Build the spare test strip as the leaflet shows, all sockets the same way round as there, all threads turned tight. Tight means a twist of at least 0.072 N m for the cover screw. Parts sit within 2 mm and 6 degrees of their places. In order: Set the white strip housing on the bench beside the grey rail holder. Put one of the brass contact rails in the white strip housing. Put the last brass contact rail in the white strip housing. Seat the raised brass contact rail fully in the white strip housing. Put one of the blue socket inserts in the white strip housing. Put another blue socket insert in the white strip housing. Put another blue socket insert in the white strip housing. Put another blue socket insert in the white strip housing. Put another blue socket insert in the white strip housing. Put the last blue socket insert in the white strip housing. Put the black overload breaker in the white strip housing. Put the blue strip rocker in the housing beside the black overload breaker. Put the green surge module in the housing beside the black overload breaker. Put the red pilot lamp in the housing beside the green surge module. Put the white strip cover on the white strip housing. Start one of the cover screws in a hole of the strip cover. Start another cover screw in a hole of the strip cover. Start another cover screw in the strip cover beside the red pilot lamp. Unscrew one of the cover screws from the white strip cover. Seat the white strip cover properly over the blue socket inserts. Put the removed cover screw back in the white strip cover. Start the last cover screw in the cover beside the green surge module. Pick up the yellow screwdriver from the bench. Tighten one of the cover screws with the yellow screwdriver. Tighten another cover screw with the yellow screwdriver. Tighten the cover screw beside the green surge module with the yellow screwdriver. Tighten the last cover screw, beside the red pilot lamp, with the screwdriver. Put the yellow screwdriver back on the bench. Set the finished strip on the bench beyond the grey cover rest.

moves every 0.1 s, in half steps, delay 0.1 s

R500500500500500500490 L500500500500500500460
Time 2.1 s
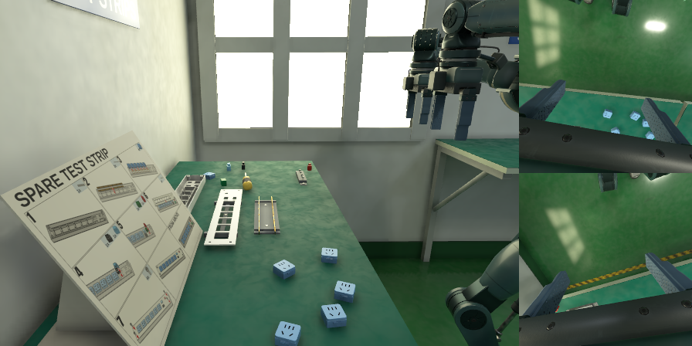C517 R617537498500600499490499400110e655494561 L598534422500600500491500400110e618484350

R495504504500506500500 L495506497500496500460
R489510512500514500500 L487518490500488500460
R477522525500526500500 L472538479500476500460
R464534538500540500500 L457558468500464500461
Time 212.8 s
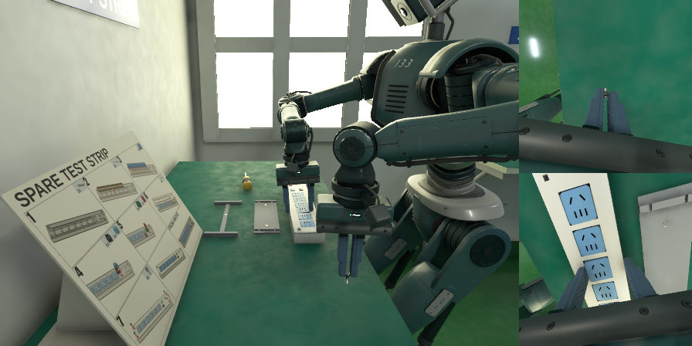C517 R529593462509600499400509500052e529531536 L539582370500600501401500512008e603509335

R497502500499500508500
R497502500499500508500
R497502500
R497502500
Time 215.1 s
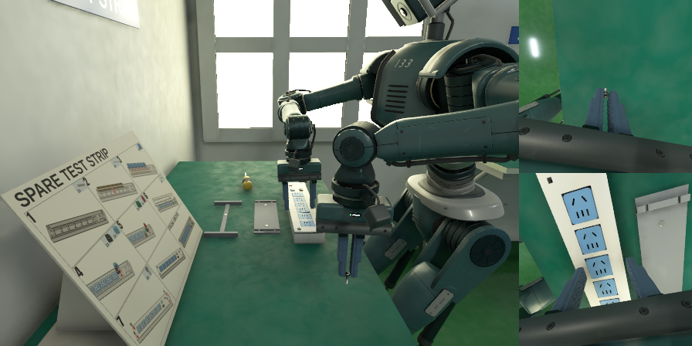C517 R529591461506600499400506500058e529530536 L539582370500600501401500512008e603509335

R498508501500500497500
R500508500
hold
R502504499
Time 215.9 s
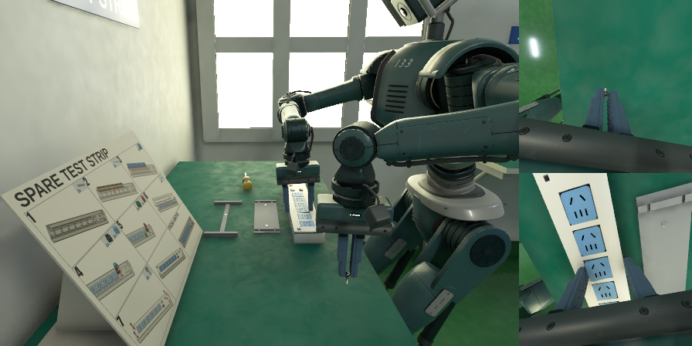C517 R528593462508600499400508500052e529531536 L539582370500600501401500512008e603509335

hold
R500502500500500497500
R500504500501500492500
hold
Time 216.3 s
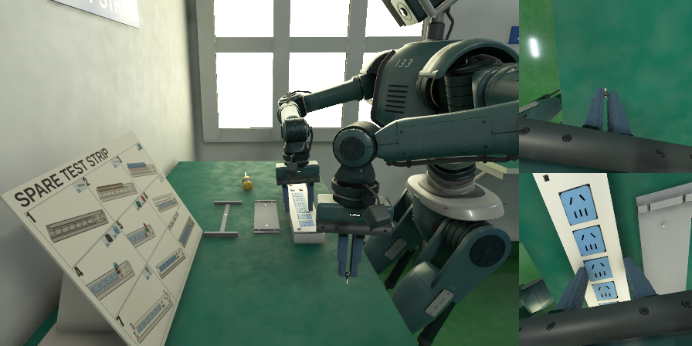C517 R528593462510600499400510500052e529531536 L539582370500600501401500512008e603509335

R500506500500500500500
R500508500
R500508500
R500508500
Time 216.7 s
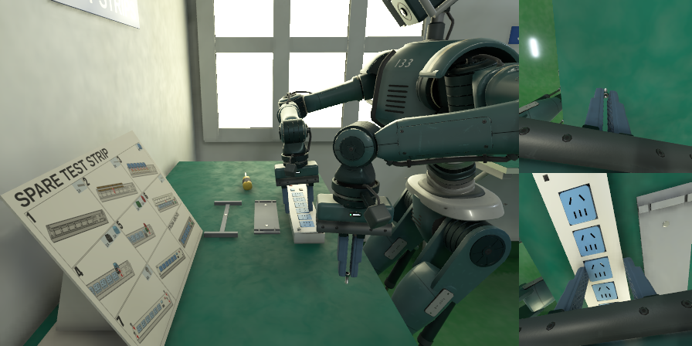C517 R528593462511599499401511500052e529532535 L539582370500600501401500512008e603509335

hold
hold
R500504500500500503500
R500504500500500506500
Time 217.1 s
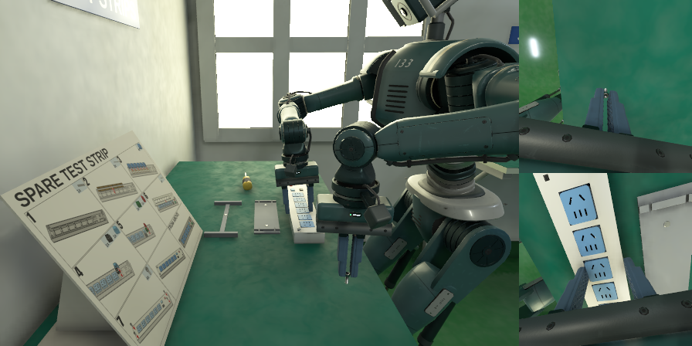C517 R529593462511599499401511500052e529532535 L539582370500600501401500512008e603509335

R500502500500500506500
R500500500500500506500
hold
hold
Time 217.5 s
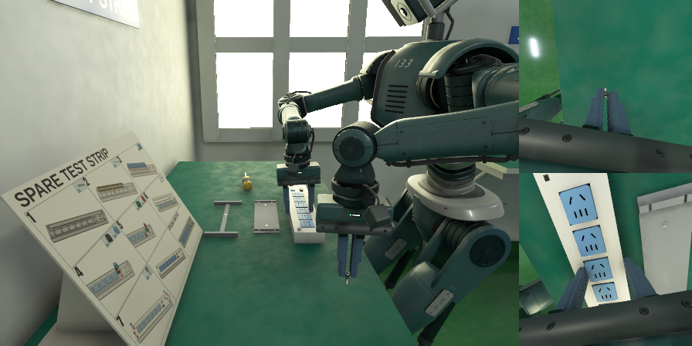C517 R529593462507600499400507500052e529532536 L539582370500600501401500512008e603509335

hold
R500500500500500500506
R500496500
R500488503500500503500
R500480506501500504500
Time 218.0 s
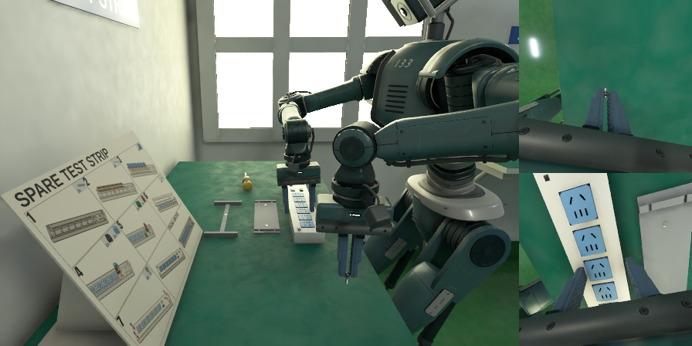C517 R529593462508600499400508500058e529531536 L539582370500600501401500512008e603509335

R499468508501500507500
R501458510502500509500
R499464508501500507500
R500476506501500504500
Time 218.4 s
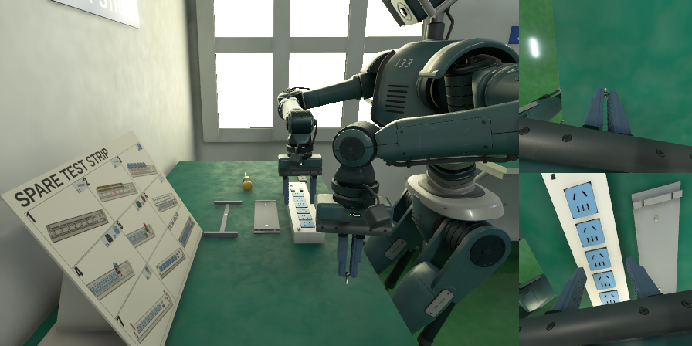C517 R529586463502600500400502500058e528527537 L539582370500600501401500512008e603509335

R500488503
R501496502
hold
R500500500
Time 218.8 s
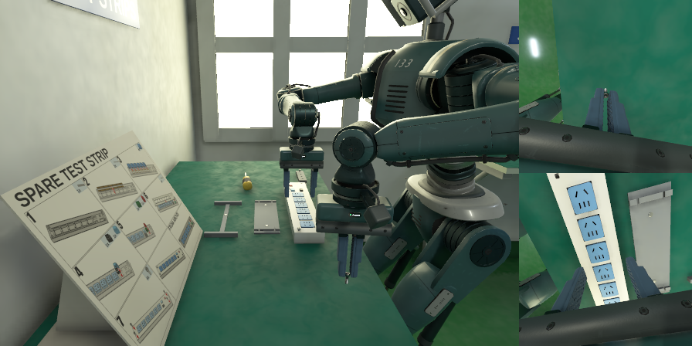C517 R529583464500600500400500500058e528526538 L539582370500600501401500512008e603509335

R500500503500502500462 L501500502
R500500513500504500500 L500500513500502500500
R503502529500506500500 L499500530500506500500
R507504552500512500500 L498500557500510500500
R509504576500520500500 L499502579500512500500
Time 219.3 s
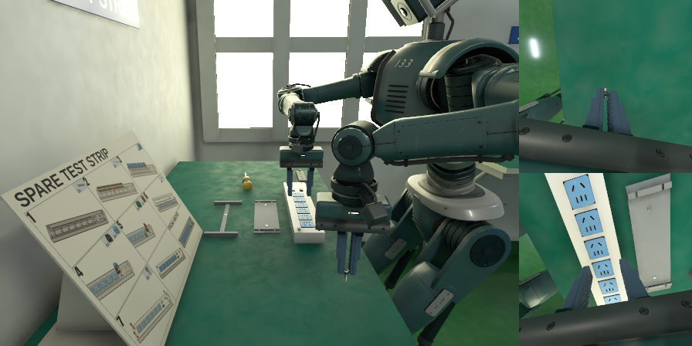C517 R529583467500600500400500503036e528526541 L539582373500600501401500514008e601510335

R512504597500526500500 L500502602500516500500
R513506612500530500500 L500502618500518500500e405522518
R514506619500530500500 L501502625500520500500e390520528
R514506619500530500500 L498502625500520500500e381526543
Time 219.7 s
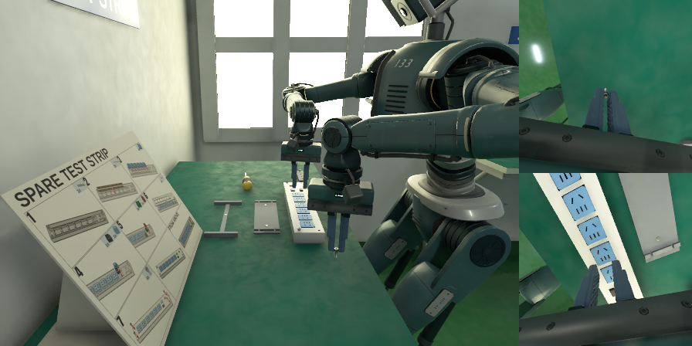C517 R531584487500600500402500521020e535526561 L538583394501600501403500525008e586514337

R513504617499530498500 L500502623500520500500e380532557
R514506619500532497500 L498504619500518500500e385530568
R515506621502532499500 L500506602500516500500e403522569
R515506621500530500500 L500510581501514502500
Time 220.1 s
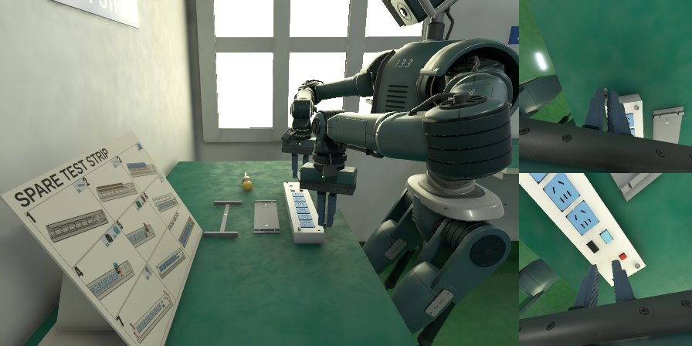C517 R535585513500600500410501543020e552523585 L538583421500600500408500539008e560520349

R514506619500530500500 L499518545501508502500
R514504619500532500500 L499524517
R514504619500532500500 L500518503
R513506615502530499500
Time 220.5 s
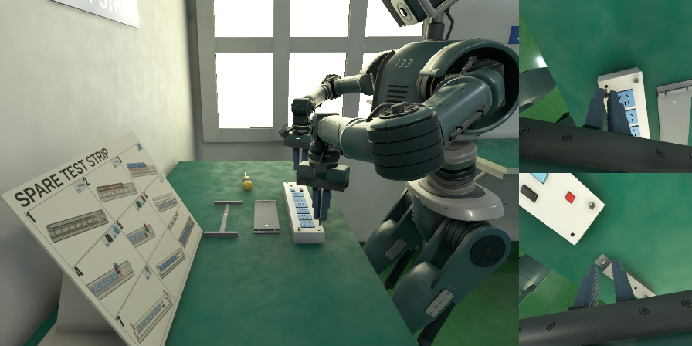C517 R538586539500600499422500563020e578517600 L538587432500600501411500545008e550524358

R511506603502526499500
R510504586500522500500
R508502562500516500500
R504502539500510500500
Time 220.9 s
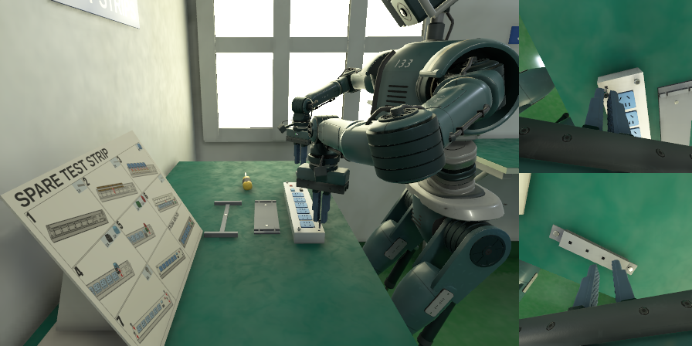C517 R541587561500600500436500577020e597512605 L538587432500600501411500545008e550524358

R500502518
R500500506
hold
hold
